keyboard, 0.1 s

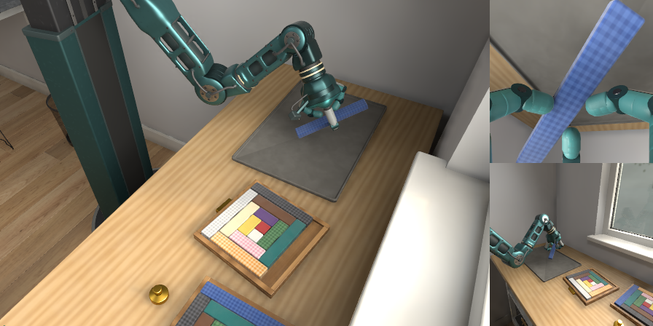R 227 617 799, 39 89 23, -21 -16 96, 34, tips 0 -27 136, 21 12 136, -21 12 136. Base. Camera 1473, 0 70 71, 100 0 0

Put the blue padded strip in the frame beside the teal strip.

> d8 r12 s10 i5 e8 l4 x15
